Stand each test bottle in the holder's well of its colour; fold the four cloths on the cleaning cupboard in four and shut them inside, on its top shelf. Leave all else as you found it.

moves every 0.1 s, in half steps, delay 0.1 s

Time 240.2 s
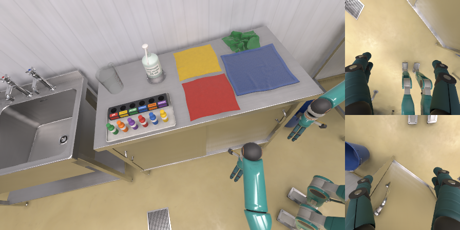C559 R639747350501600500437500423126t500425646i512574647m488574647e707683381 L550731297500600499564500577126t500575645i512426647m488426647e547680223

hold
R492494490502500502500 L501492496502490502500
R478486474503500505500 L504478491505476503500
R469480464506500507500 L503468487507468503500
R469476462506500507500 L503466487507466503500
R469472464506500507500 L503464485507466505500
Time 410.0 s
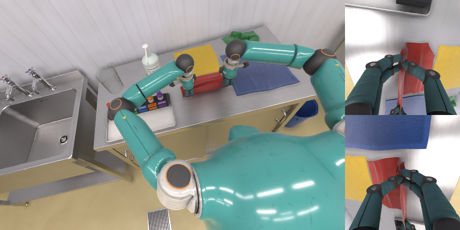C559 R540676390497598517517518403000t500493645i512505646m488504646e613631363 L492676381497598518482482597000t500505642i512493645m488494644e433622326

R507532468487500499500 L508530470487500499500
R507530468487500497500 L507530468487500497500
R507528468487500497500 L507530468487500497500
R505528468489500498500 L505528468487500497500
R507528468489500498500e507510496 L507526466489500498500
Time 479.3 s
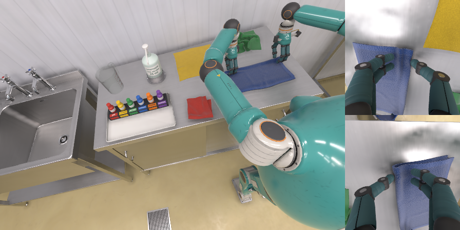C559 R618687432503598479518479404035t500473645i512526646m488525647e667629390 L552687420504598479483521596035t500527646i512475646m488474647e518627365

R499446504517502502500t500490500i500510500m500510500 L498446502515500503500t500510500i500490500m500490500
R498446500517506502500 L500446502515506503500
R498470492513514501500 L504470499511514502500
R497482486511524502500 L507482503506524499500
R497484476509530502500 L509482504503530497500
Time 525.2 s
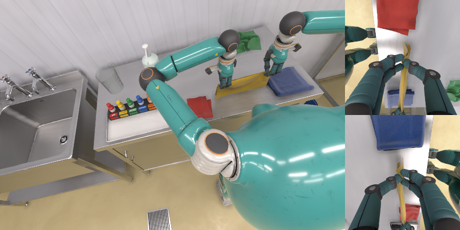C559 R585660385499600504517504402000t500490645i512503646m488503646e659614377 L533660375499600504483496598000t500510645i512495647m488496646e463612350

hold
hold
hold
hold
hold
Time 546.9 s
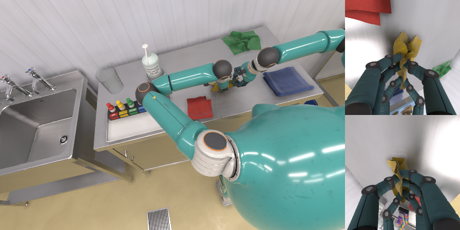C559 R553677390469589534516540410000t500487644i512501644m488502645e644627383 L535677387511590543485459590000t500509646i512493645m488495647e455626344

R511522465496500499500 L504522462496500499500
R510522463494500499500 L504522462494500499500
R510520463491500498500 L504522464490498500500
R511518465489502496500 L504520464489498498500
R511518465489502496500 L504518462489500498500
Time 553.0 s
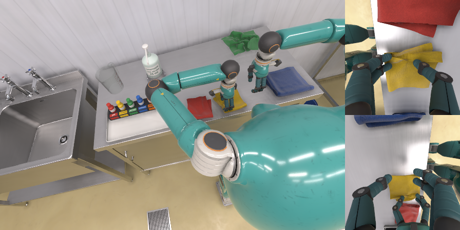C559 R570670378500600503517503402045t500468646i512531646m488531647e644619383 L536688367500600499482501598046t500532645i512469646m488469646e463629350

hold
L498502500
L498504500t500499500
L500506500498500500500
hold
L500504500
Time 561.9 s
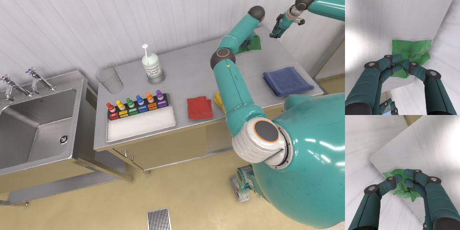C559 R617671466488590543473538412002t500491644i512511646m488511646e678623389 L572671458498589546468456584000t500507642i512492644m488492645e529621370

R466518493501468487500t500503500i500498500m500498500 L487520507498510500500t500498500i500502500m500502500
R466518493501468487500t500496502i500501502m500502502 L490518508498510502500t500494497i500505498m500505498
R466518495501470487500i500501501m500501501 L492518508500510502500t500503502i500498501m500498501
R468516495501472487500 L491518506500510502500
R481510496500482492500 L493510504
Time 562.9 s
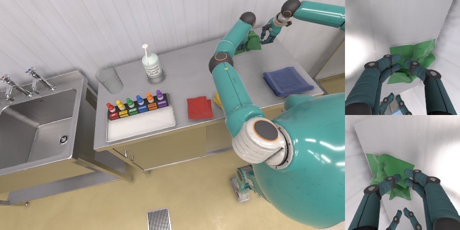C559 R606678464486591539513540409005t500488646i512511647m488510647e668625391 L568678460503589545479456588006t500512646i512489646m488490646e528625370

R492514512 L500512510
R484526522 L502524518
R484536522502502500500 L504534518
R491534514 L503534512
R495538505502500498500 L503538505499500504500
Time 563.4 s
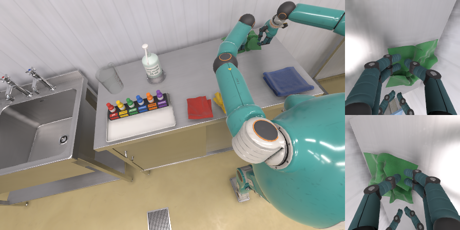C559 R603682468487591539513541410005t500488646i512511647m488510647e663628391 L569682463503589545479457588006t500512646i512489647m488490646e533627370

R498536502 L502538502499500506500
R498524500 L504524499
L500508500500500502500
hold
R500500500500500498500 L500500500
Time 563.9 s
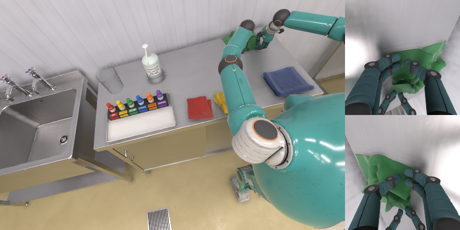C559 R602690469488591540513541410005t500488646i512511647m488510647e660631391 L570689464501589545481456588006t500512646i512489647m488490646e537630370

hold
R500500500
hold
R500502500
L500502500
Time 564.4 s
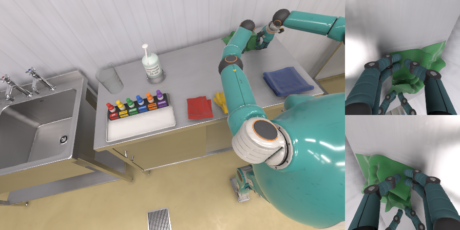C559 R602690469488591539514541410005t500488646i512511647m488510647e660631391 L570689464500589545481456588006t500512646i512489647m488490646e537630370

R500504500
R498504502 L500502502
L498502502
R500504500
R500504500 L500502502
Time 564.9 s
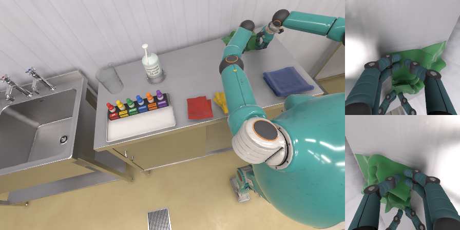C559 R602690469488591539514541410005t500488646i512510646m488510647e659631391 L569690464500589545481456588006t500512646i512489646m488490646e538630370

Ri500502501m500501500 L500502500
R498502492i500503501 L496502491
R499504484 L490502482
R498506480i500504501 L487504480
R498506480 L487506480i500498501
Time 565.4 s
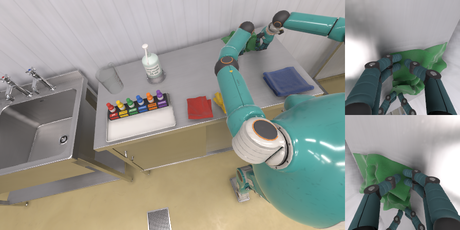C559 R602690467488591540514541410004t500488646i512509646m488510646e661632391 L568690461500589545481456588005t500512646i512490646m488490646e533631370

R498508480i500505502m500503501 L487508478
R498508480 L489508478i500496502
R498510480i500507503 L489508478i500495502
R500510480m500504501 L489510478i500493503m500498501
R499510478i500509504m500505502 L487510478i500492503
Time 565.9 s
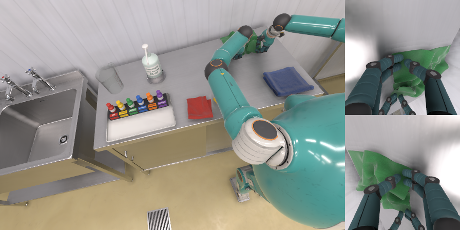C559 R601691461488591540514541410003t500488646i512507645m488509646e664632390 L565691456500589545481456588003t500512646i512494645m488491646e523631368

R497512478 L487510478i500490504
R498512480i500511504m500506502 L487512478i500489504m500496502
R500512480m500507503 L487512478i500488505m500495502
R499512478i500513505 L485512477i500486505
R499512478i500514505m500508503 L485514477i500485505m500494502
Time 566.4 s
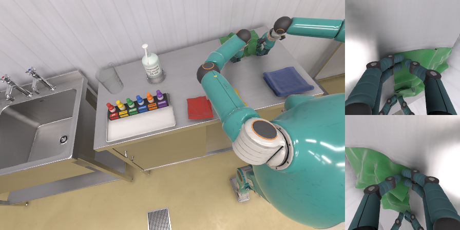C559 R600691456488591540514541410002t500488646i512506645m488508645e668632390 L562691450501589546481455587002t500512646i512495644m488492646e515631366

R497512478i500515505m500509503 L487514476i500484505m500493502
R499514478i500516505 L487514476i500483506
R499514478i500517506m500510504 L485514477i500481506m500492503
R499514478i500517506m500510504 L485516477i500481506m500492503
R499514478i500518506 L487516476i500480506m500492503
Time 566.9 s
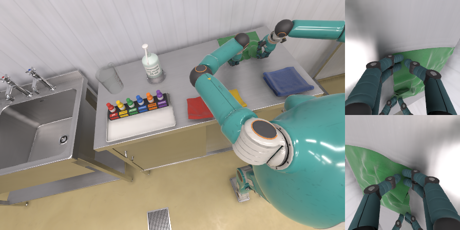C559 R600691450488591540514542410003t500488646i512507645m488509646e670632389 L559691444501589546481455587003t500512646i512494645m488491646e508631363

R499516476i500518506m500510504 L486516474i500479506m500492503
R499516476i500519506m500510504 L487518476i500478506
R499516476m500511504 L485518477i500478506m500491503
R499516478i500520505m500511503 L484518475i500477506
R499516478 L484518475
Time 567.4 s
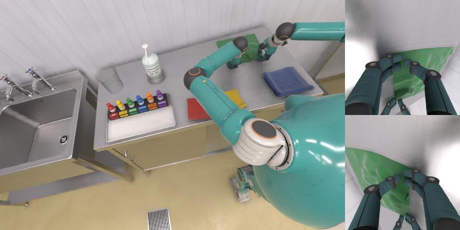C559 R599690444488591540514542410004t500488646i512508646m488510647e673632389 L556691438501589546481455587004t500512646i512492645m488490646e502631361

R499516476i500520505 L486520474i500476507
R499516476i500520505 L484520475
R501516477 L484520473i500476507
R501516477i500520505 L484520473i500476506
R499516476 L486520474i500475506
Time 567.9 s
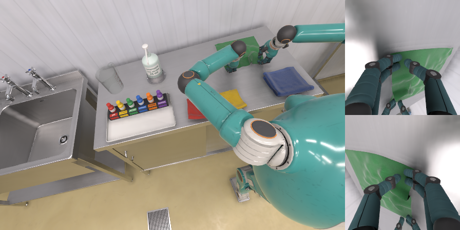C559 R598690439488591540514542410006t500488646i512511646m488512647e675632389 L553690431501589546481455587006t500512646i512491646m488488647e495630357

R499516476 L486520474
R499516478m500508503 L484520475i500475506
R499516478 L484520475i500475506m500494502
R499516476m500507503 L484520473i500475506
R499518478m500506502 L486520474m500495502
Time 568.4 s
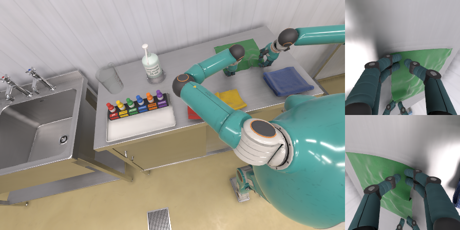C559 R598690433488591540514542410007t500488646i512512647m488513647e676632388 L550690425501589546481455587006t500512646i512490646m488488647e490630353

R499518486 L490520484i500474506
Rm500506502 Lm500496502
Ri500517505m500505502
R502518498 Lm500497501
hold
R502514498m500505502 L497518497i500474506m500497501
R501512496m500505501 L497514495
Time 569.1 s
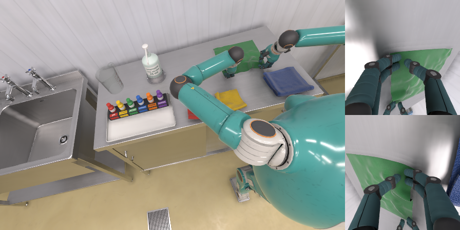C559 R598690430488591540514542410007t500488646i512511647m488512647e676633388 L548690422500589546481455587007t500512646i512489646m488487647e488629352

R501510496i500517505m500504501 L497512497m500498501
R503510497 L500512498
R508510498m500502501 L499512496
R512510497i500515504 L499512494m500502499
R514510497i500514504m500500499 L501512496i500478505m500503499
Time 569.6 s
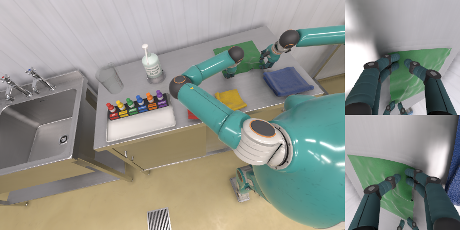C559 R598689430488591540514541410009t500488646i512514648m488515648e677632388 L548689421500589546481455587009t500512646i512486648m488486648e487629351

R514512499m500499500 L501512496
R514512499i500512503m500497499 L501512496i500481504m500502499
R516510499i500511503m500497499 L501512496i500482504
R516510499 L501512496i500483504
R514510499i500510503 L499510496i500484504
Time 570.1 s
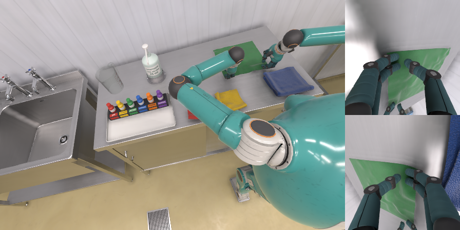C559 R602689429488591540514541410008t500488646i512514648m488512647e680632387 L548689420500589546481455587009t500512646i512484648m488489647e487629351

R510510500i500509503m500499500 L500510498i500485503
Li500487503
Ri500508502 Li500488502
Ri500507502 Li500490502
R502506502 L500508502496500501500i500491502
R502486508496500499500i500506502 L500488508492500502500i500492502
R500464518491500498500t500496500i500510502m500504500 L502470518488500501500t500504500i500489501m500496500
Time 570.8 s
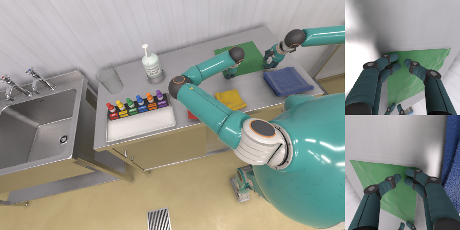C559 R603689429488591540514541410007t500488646i512514648m488511647e682632387 L548689420500589545481456588009t500512646i512484648m488489647e487629351

R498460527487500497500t500488500i500512499m500512500 L504466528484500501500t500512500i500487499m500487500
R494474530483500496500t500480500i500514498m500520500 L503476532480500500500t500520500i500489497m500480500
R492486539480500494500t500482500m500518500 L499484541478500501500t500518500m500482500
R488488548480500492500i500506499 L497488552478502501500i500497498m500488500
R486492556480500492500i500502499 L497490560478502501500
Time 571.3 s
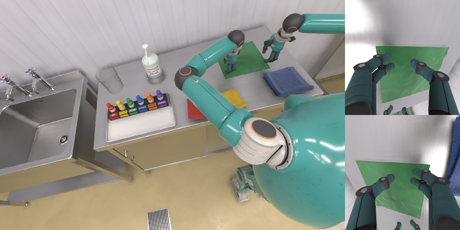C559 R602681436492596528515529405041t500471646i512531648m488527647e675626389 L548681427499595530481470594042t500529646i512468648m488473647e495623357

R487494560482500494500i500501499 L493494563478500501500
R489498554487500495500 L494498555482500500500
R491500545491500496500 L493500544488500501500
R492502539491500496500 L493502541490500500500
R492502537491500496500 L492502539490500500500
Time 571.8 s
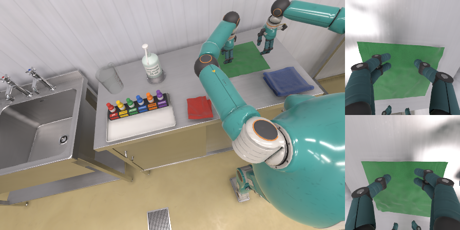C559 R599679450497599512517513402050t500466646i512533647m488533647e656624392 L548679441499599512483488598050t500534646i512467647m488467647e515621367

R495504526 L495504526
R500504510
L496504501500498502500
L498502500
hold
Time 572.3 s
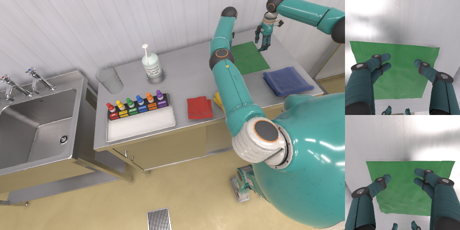C559 R598679455498600508517508402050t500466646i512533647m488533647e645622391 L547679446499600507483493598050t500534646i512467647m488467647e528621370

hold
hold
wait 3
L500504500
R500504500
hold
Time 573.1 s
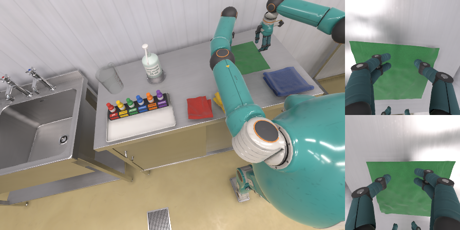C559 R598679455498600509517509402050t500466646i512533647m488533647e645623391 L547679447498600507482492598050t500534646i512467647m488467647e529621370

hold
hold
R500512492494502499500 L500514492496502499500
R500526484487504497500 L499526488489504498500
R499532486487504497500 L498532490487506497500
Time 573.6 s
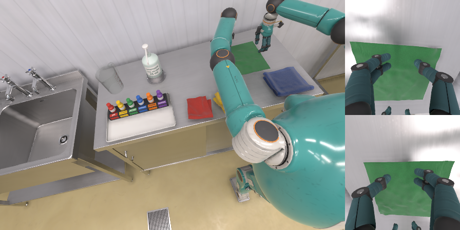C559 R598681454499600505516505401050t500466646i512533647m488533647e644623391 L547681445499600505483495598050t500534646i512467647m488467647e529621370

R500532492489502498500 L499530496489506498500
R501532496492502500500 L501530496
R500532498 L501530496498500500500
R498520500 L496520499
R500508500
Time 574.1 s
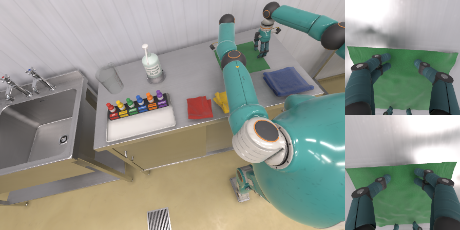C559 R598689452500600498514498401050t500466646i512533647m488533647e637627389 L547689444500600499486502599050t500534646i512467647m488467647e539625370

hold
hold
L500502500
hold
hold
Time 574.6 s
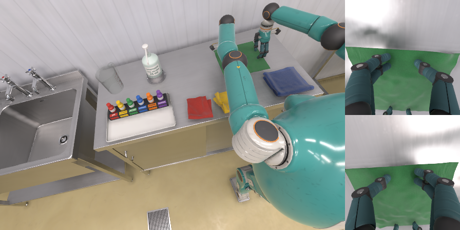C559 R598690452500600498514498401050t500466646i512533647m488533647e637627389 L547690444500600499486501599050t500534646i512467647m488467647e541626370

R498498500
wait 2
R500502500
hold
R500502500 L500502500
R500504500 L500504500
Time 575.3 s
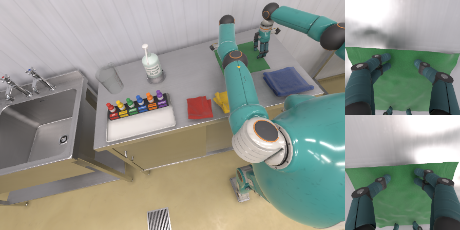C559 R598689452500600498514498401050t500466646i512533647m488533647e637627389 L547690444500600499486501599050t500534646i512467647m488467647e541626370

R500508500 L500506500
R500508500 L500508500
R500508500 L500508500
R502508500 L500506498
R502510500 L500508500
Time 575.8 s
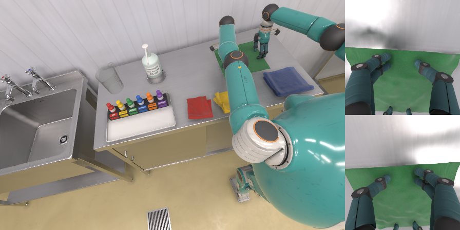C559 R598691452500600498514498401050t500466646i512533647m488533647e636628389 L547691444500600499486501599050t500534646i512467647m488467647e542626370

R500510500500500498500 Lt500500499
Rt500505500i500495500m500495500 Lt500494500i500505500m500505500
R500508502 Lt500495500
Rm500495500 Lt500495500m500505500
Rt500505500i500496500m500495500 Lt500495500i500504500m500505500
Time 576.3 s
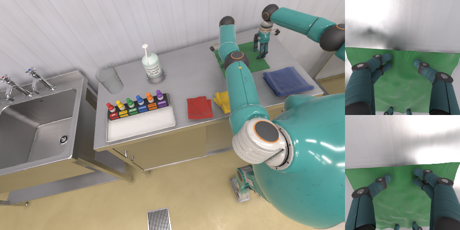C559 R598691452500600499514499401045t500468646i512530646m488530647e636628389 L547691443500600499486501599044t500531646i512470646m488470646e542626370

R502506500t500505500i500496500m500495500 L498506502t500495500i500504500m500505500
R502504500t500505500i500496500m500495500 Lt500495500i500504500m500505500
Rt500505500i500496500m500495500 L498504502t500495500i500504500m500505500
Rt500505500i500496500m500495500 Lt500495500i500504500m500504500
Rt500505500i500496500m500495500 Lt500495500m500504500
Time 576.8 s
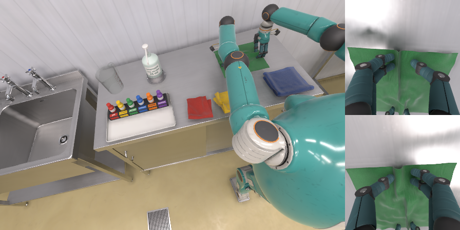C559 R598691452500600499514499401033t500474645i512525646m488523646e637628389 L547691444500600499486501599032t500525645i512475646m488477646e542626370

Rt500504500i500496500m500495500 Lt500496500i500503500m500504500
Rt500504500i500496500m500495500 Lt500496500i500503500m500504500
R500506500t500504500i500496500m500495500 Lt500496500i500503500m500504500
Rt500504500m500495500 Lt500496501i500503501m500504501
Rt500504500i500497500m500496500 L500506498t500496501i500503501m500504501
